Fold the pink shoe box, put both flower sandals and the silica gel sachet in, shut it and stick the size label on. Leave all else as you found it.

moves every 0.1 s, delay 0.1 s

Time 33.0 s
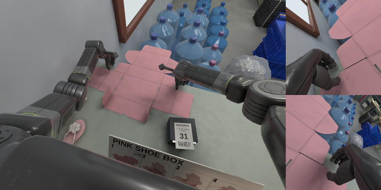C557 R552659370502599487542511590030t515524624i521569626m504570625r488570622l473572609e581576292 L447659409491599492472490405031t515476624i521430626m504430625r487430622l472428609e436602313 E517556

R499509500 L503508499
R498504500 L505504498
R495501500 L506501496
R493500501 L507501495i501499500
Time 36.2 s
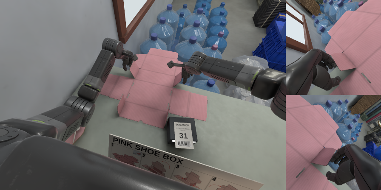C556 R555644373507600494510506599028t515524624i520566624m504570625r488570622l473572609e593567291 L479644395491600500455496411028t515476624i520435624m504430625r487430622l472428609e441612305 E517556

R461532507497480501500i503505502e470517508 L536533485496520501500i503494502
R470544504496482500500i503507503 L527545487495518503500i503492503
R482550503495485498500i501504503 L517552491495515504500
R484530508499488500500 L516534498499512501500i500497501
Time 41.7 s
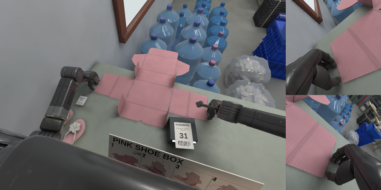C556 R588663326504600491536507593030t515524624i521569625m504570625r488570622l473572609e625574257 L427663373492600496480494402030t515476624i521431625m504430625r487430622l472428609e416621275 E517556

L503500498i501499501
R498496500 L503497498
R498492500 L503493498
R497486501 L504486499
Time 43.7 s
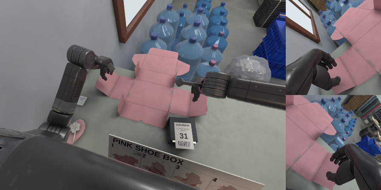C556 R559630334506600495521504598030t515524624i521570626m504570625r488570622l473572609e617560272 L455630364492600500466497406030t515476624i521431625m504430625r487430622l472428609e421621282 E517556

hold
hold
hold
R494497500t500495500i500505500m500505500r500506500l500505500 L509496496t500499500i500501500r500502500l500502500
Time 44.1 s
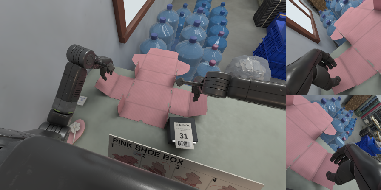C556 R560630334506600495522504598030t515524624i521570626m504570625r488570622l473572609e617560272 L455630364492600500466497406030t515476624i521431625m504430625r487430622l472428609e421621282 E517556

R489495502t500489500i500511500m500511500r500511500l500509500 L517494494t500494499i500504499m500502499
R486494503t500484500i500515500m500515500r500516500l500515500 L519493493500501500500t500499500i500501500m500501500
R485495504500499500500t500487500i500512500m500512500r500512500l501510500 L516494494t500494499i500504499m500502500
R485496504500498500500m500507500 L512496494501502500500t500501501i500499501
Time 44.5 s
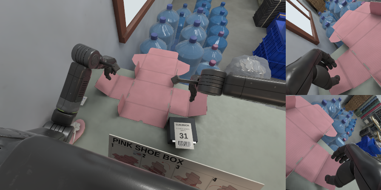C556 R554628336506600495521504598059t515510625i521584626m504584625r487585622l473587609e614560276 L462628362492600500465497406025t515472624i521433625m504432625r487432622l472430609e424621284 E517556

R485497504500497500500l500502500 L510497494502504500500t500498500i500501500
R485497504500497500500l499502500 L508497493502506501500t500503500i500498500
R485498504500496500500l499502500 L507498492502507501500t500502500i500499500
R484500505501494501500 L506499491503509501500
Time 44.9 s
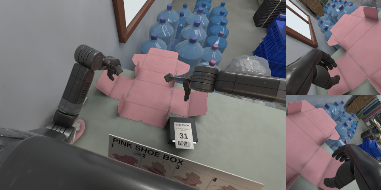C556 R549627338506600495518504598064t515507625i521586626m504587625r487587622l472589609e611561279 L465627361491600502459499409024t515472624i521433625m504432625r487432622l472430609e424621283 E517556

R485502506501492501500e492499507 L506499490504511501500e495501491
R485503506500491500500 L505499490504513502500
R485503506500491500500 L505500489504515502500
R487504506500491501500 L503501489505516502500
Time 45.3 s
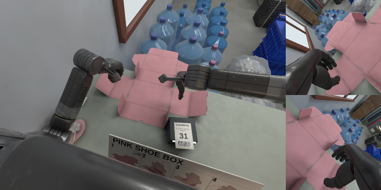C556 R542629341507600496506504600064t515507625i521586626m504587625r487587622l472589609e607561282 L467627357490599509445502417026t515474624i521432625m504433625r487432622l472430609e422622280 E517556

R488504505501491501500 L503501488506517502500
R490504505501491501500 L502501489506516502500
R489504504500491501500 L502501490505514502500
R489503505500491500500 L502501491504513502500
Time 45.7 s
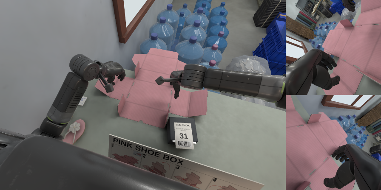C556 R537631343506600497493504600064t515507625i521586626m504587625r487587622l472589609e605562284 L469628353490598520426506433026t515474624i521432625m504433625r487432622l472430609e415621276 E517556

R489504505501491500500 L501501491504512502500
R490504506501491501500 L501501491504512501500
R489504505500491501500 L501501492504512501500
R489504505500492501500 L501501492503512501500
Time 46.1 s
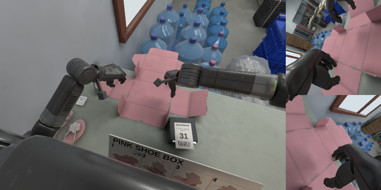C556 R532633346506600498479503598064t515507625i521586626m504587625r487587622l472589609e602563285 L469629350492596527415508448026t515474624i521432625m504433625r487432622l472430609e410619272 E517556

R489504505501492501500e493499505 L501501492503512502500
R489504505501491500500 L501500492504512502500
R489503505500491500500 L502500492504512502500e492496494
R489504505500491501500 L502501492504512501500e492496494
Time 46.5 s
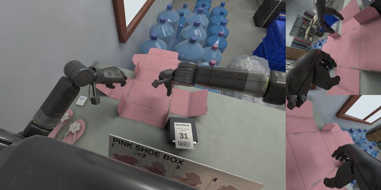C556 R527635348506600499467503594064t515507625i521586626m504587625r487587622l472589609e599563287 L470630347495594533407508464026t515474624i521432625m504433625r487432622l472430609e405616271 E517556

R489504506500491501500 L502501491504512501500e491495495
R489505505500491501500 L501501491504512502500
R489504506501490501500 L501500492504512502500
R490507505501491501500 L501502491504513502500
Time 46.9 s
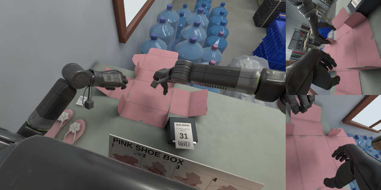C556 R522637351505600499454503589064t515507625i521586626m504587625r487587622l472589609e595563290 L470630344499592539402507481026t515474624i521432625m504433625r487432622l472430609e401614269 E517556

R490508505500492500500 L501502490505515502500
R490509504500492500500 L502502489505517502500
R491509504501492501500 L502503488505517502500
R493512503500494501500 L501504489505516502500
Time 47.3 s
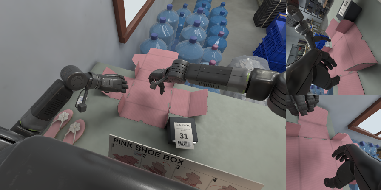C556 R517641353505600500443503582064t515507625i521586626m504587625r487587622l472589609e591565291 L471632341506589545400505504026t515474624i521432625m504433625r487432622l472430609e396610268 E517556

R496513502500496500500 L501504490505515502500
R496513501500497500500 L501504491504512502500e495496498
R497514501501497501500 L501504492503510502500e497498498
R498517501 L501504493502509501500
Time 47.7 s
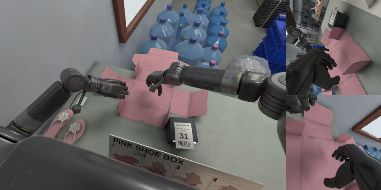C556 R515647355504600500438503579064t515507625i521586626m504587625r487587622l472589609e588568292 L471634337513586549403501524026t515474624i521432625m504433625r487432622l472430609e393607267 E517556

R500521500500499500500 L500505494502507501500
R500522499 L500506496502504501500
R501522499e491512500 L500507496501503500500
R501518499e493509500 L500511496
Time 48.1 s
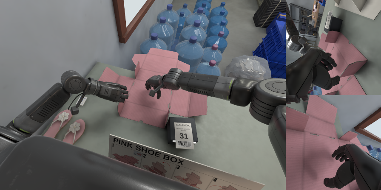C556 R515656355504600500437503578064t515507625i521586626m504587625r487587622l472589609e585574292 L471636335516585550405499533026t515474624i521432625m504433625r487432622l472430609e392606266 E517556

R500514499e494508499 L500517496
R501512499e495508499 L501521497
R501510499 L501522499
R501509499 L501521500
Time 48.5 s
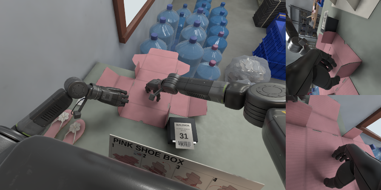C556 R515663355504600500437502578064t515507625i521586626m504587625r487587622l472589609e582577292 L471644334517585550406499534026t515474624i521432625m504433625r487432622l472430609e392608263 E517556

R501508499 L501518500
R501510499i500502500 L501515500
R502511498 L501511501
R502511498i501504500m500501500 L501506502
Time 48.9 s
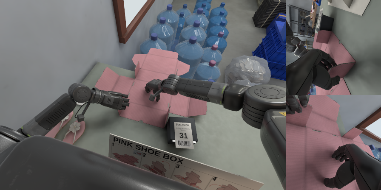C556 R514663356502600502437500578063t515506624i520584625m504586625r487587622l472589609e582579292 L471652335517585550406499534026t515474624i521432625m504433625r487432622l472430609e394610262 E517556

Ri501505500 L501502501
Ri501506500m500502500
hold
Ri501507501
Ri501508501
Rt501501500m500502501 L501500503
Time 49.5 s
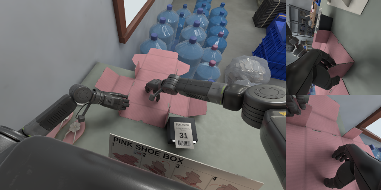C556 R514663357502600502437500578064t515506624i521583625m504587625r487587622l472589609e582579292 L471653335517585550406499534026t515474624i521432625m504433625r487432622l472430609e394610262 E517556

Ri501509500m500500501 L501500504
Ri501510500m500499500
Rt500501500
Rt500502500i501511500
hold
Ri502512499 Lt500496500i500505500m500504500r500506500l500505500
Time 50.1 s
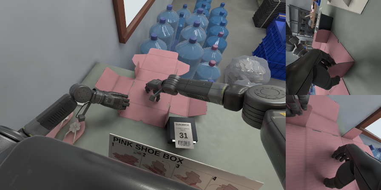C556 R514663357502600502437499578064t515507624i521584626m504587625r487587622l472589609e582579292 L471653336517585550406499534026t515474624i521432625m504433625r487432622l472430609e395611263 E517556

Ri502512499 Lm500505500
Ri502513499 Lt500496500i500506500m500505500r500506499l500505500
Lt500496500i500506500m500505500r500506499l500505500
Ri501510499 Li500506500m500505500r500506500l500505500
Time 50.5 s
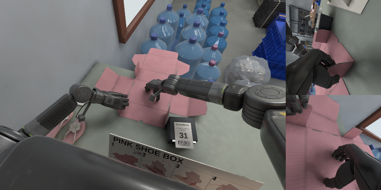C556 R514663356502600502437500578065t515507624i522587625m504587625r487587622l472589609e582579292 L471653336517585550406499534017t515470624i521438626m504438625r487438622l472435609e395611262 E517556

Lt500497500i500506500m500505500l500505500
Lt500496500i500506500m500505500r500505500l501505500
Ri499497500 L501500501t500496500i500506500m500505500r500506500l501505500
Rt500505500i499496501m500501501 Lt500496500i500505499m500505500l500505500
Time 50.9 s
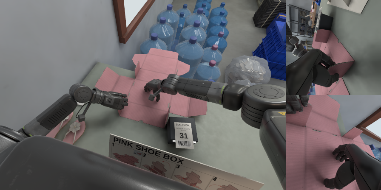C556 R514663356503600501437501578071t515505624i522597624m504585624r487587622l472589609e581579292 L471653336517585550406499534006t515465624i521445626m504444625r487445622l472442609e395611262 E517556

Rt501509500i499492501m500500501 Lt500496500m500505500l500505500
Rt501512500i499491501m500499501 L502498503499500501500t500498500i500503499m500500499r500504500l500505500
L503495508496500502500t501492497i499506498m500500499r500505500l500505500
Rt501511500i499492501 L505492514494500503500t501486494i499509496m500502498l500504500
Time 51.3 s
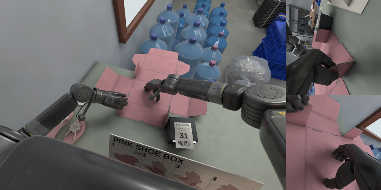C556 R514663357503600502437501578069t515506624i522595625m503585624r487587622l472589609e581579292 L472652336516586549406499534001t515464625i521448626m504448625r487450622l472448609e395611263 E517556

Rt501508500m501499501 L507490520491500504500t501484494i499511496r501504498
Rt501506500i500494501m501500501 L509489525489500504500m500503499r501504498
Rt501503501i500495501 L510491529489501505500
Rt501500501 L511494529489501505500t499485494
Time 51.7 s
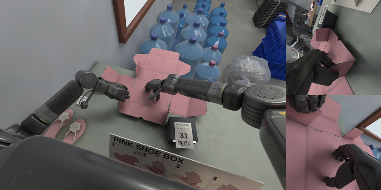C556 R514663357503600502438500578063t515511624i520593625m504585625r487587622l472589609e581579292 L474649343512592537406498534000t517462624i521449625m504449624r487451623l472451609e399611275 E517556

Rt500499500 L511498529489501505500r502505498
Rm500501500 L511503528490502504500
Rt500498500 L510508526490502504500
Ri501497500 L509512523490502503500
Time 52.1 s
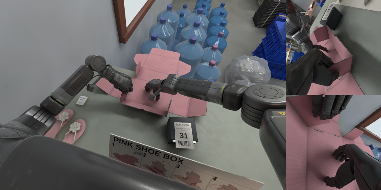C556 R514663357503600502438500578063t515511624i520592625m504585625r487587622l472589609e581579292 L477649353506598521407498537000t518462623i521449626m504449624r488451623l472451609e409610292 E517556

Rt500498500 L508516520491502502500t497485495r501505497
L507519516492502502500
L505518512493502502500
Rt500498501 L504514507495501501500
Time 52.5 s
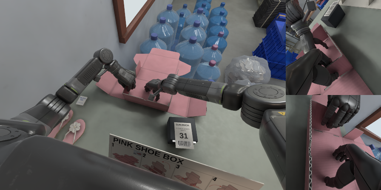C556 R514663357503600502438501578063t515510624i520592625m504585624r487587622l472589609e581579292 L480654360504600508408500540000t515462624i521449626m504449624r488451622l472451609e420608302 E517556

L502509502
hold
hold
R504499499499500499500
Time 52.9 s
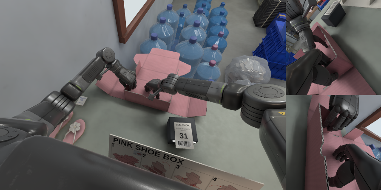C556 R514663357503600501438501578063t515510625i520592625m504585624r487587622l472589609e581579292 L480655362503600505409501541000t514463624i521449625m504449624r488451622l472451609e424607305 E517556

R505487503499502499500 Lt501485495i499508497
R505472507500506500500t500497500i500494501m500501501
R502462506501510500500e508480504
R501462502501514500500e508480503
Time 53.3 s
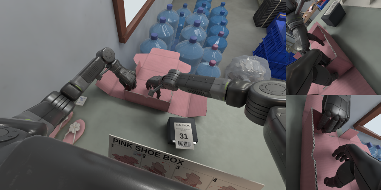C556 R515654358504600500444502583065t515507625i521587626m504587625r487587622l472589609e583573292 L480655361503600505409501541000t515462624i521449626m504449624r488451622l472451609e424607304 E517556

R500466499500516500500
R500472496499516500500
R500477494499516500500
R500484490498516500500
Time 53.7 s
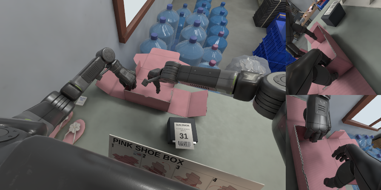C556 R515642357504600499465502594065t515507625i521587626m504587626r487587622l472589609e585569293 L480656361503600505409501541000t515462624i521449626m504449624r488451622l472451609e424607304 E517556

R501487487498517500500 Lt502485495r500504498
R501491483497518501500
R501496480496519501500
R501499480496518501500e497501501
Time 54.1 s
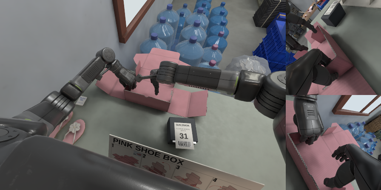C556 R515638352502600495487505599065t515507625i521587626m504587626r488587622l472589609e586568293 L480656361503600505409501541000t515462624i521449626m504449624r487451622l472451609e424607304 E517556

R501500479496518501500
R501500479495518501500
R501502479495517501500
R501506480496516500500
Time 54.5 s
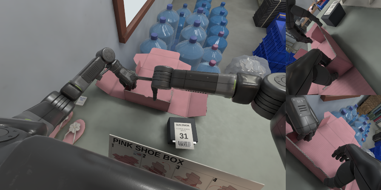C556 R515639343498599489514512598065t515507625i521587626m504587626r488587622l472589609e585570293 L480656361503600505409501541000t515462624i521449626m504449624r487451622l472451609e424607304 E517556

R501512482497514500500
R500522488498508501500
R500532494499503500500e493516497
R501537498499501500500e491516497
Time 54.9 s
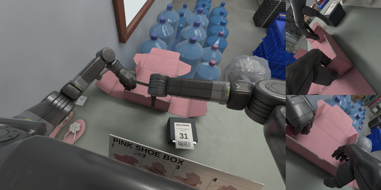C556 R516646337495599485530515594065t515507625i521587626m504587626r488587622l472589609e583575292 L480656361503600505409501541000t515462624i521449626m504449624r487451622l472451609e424607304 E517556

R501535502
R502530503
R502524502
R501517500
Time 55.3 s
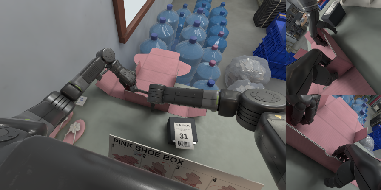C556 R516660338495599484530516594065t515507625i521587626m504587626r488587622l472589609e580582290 L480656361503600505409501541000t515462624i521449626m504449624r487451622l472451609e424607304 E517556

R501511500
R501511497i501503500 Lt503485494m501503498r501505497
Rt501500499i501504500
Ri501505500m501503500
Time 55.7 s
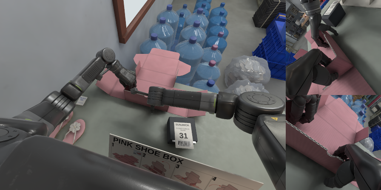C556 R516662340495599488530513594062t515507625i520584625m504585625r488587622l472589609e579585291 L480656362503600506409501541000t515463624i521449626m504449624r487451622l472451609e424607305 E517556

R501510497
Ri502506500m501504501 Lt503488497i499506498m500501500r501503499
Ri502507500 L500500499t501496499i500502499r500501500
Rm500504501 L500498499t500501500i500499500m500499500r500499500l500499500
Ri502508500 L500498499i500499500r500499500l500498500
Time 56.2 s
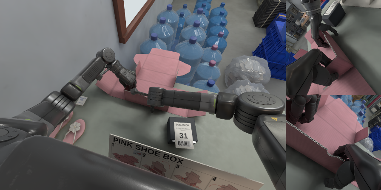C556 R516662339496599488531513594063t515506624i520584625m504586624r488587622l472589609e579585290 L480655362503600505409501541000t515463624i521449626m504449624r487451622l472451609e424607305 E517556

Ri502508501m500504502 L501497499t500501500i500498500m500498500r500497500l500497500
Rt500501501i502509501m500504502 L501486499t500502500i500498500m500497500r500497500l500497500
L500474500t500506500i500493500m500492501r500493500l500493500
Rm500505501 L501465504502500500500t500511500i500486501m500488501r500486500l499484500
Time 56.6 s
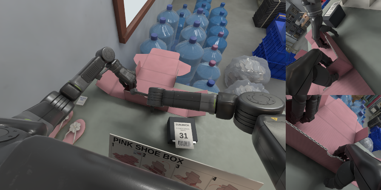C556 R516662339496599489531512594064t515506624i520584625m504586625r488587622l472589609e579585291 L480653361503600505409501541004t514465624i521447626m504447624r487448622l472448609e423607305 E517556

Rt499501500i503510500 L502464509504500499500t501508500i500486500m500488501r501488500l500487500
L506472520509500497500t501503500i500492499r501492499
Ri503510499 L509484530514499495500i500497499r500495499l501494500
Ri503510499m500504501 L511492536516498494500t500499500r500497500l500496500
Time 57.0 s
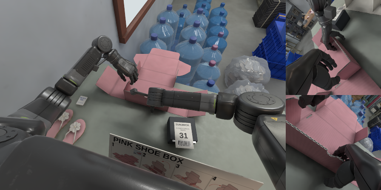C556 R516662339496599489531512594064t515507625i520585626m504587625r488587622l472589609e579585291 L481639365505599513409500541026t515474624i521433626m504434625r488435622l472434609e421603308 E517556

Ri503511499 L511494539517498494500l500497500
L511495540518498494500
Rt500499500 L511496540518499494500
L511504536514499495500
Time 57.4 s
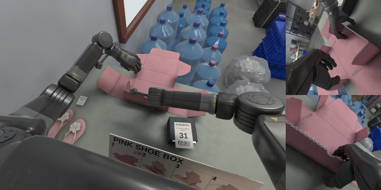C556 R516662339496599489531512594064t514507624i521586625m504587625r488587622l472589609e579585291 L486636382513592536407498538026t515474624i521433625m504433625r487432622l472430609e425602310 E517556

Rt501499500 L511514532510499497500
Rt501500500m500504502 L509523526
L507528522502500500500
L506528518
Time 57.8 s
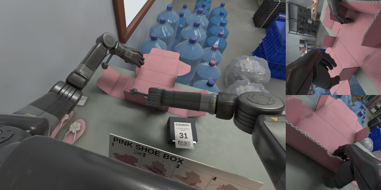C556 R516662339496599489531512594065t515506624i521587625m504587625r488587622l472589609e579585291 L490640396517585550407497536026t515474624i521433625m504433625r487432622l472430609e432602313 E517556

L506525515
L505520512
L504515509
L502508505
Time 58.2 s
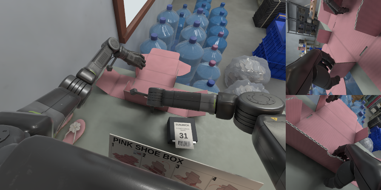C556 R516662339496599489530512594065t515506624i522587625m504586625r488587622l472589609e579585290 L492651402517585550407497537026t515474624i521433625m504433625r487432622l472430609e441598318 E517556

Ri501510500 L501503502
Rt500501500m500505502
L500500501
Ri501509499
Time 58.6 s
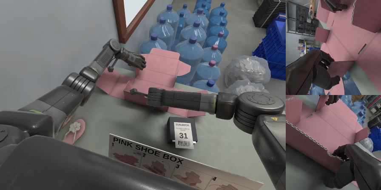C556 R516662339496599489530512595065t515506624i521587626m504587625r488587622l472589609e579585291 L492653403517585550407497537026t515474624i521433625m504433625r487432622l472430609e443597319 E517556

Lt500498500i500502500m500502500r500503500l500503500
Rm501505501 Lt500496500i500504500m500505500r500506500l500505500
Lt500496500i500505500l500505500
Lt500496500i500505500m500505500r500506500l500506500
